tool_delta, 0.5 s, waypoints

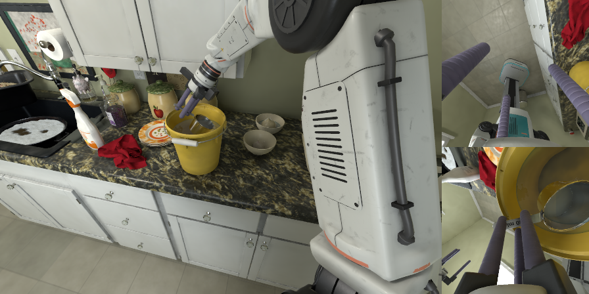R -132 323 583, -59 81 -3, 66 50 55, 29. L -546 205 320, 0 100 0, 39 0 92, 116. Camera 571, 0 64 77, 100 0 0

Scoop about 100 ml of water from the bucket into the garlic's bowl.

R507489486500500500471 L500500500
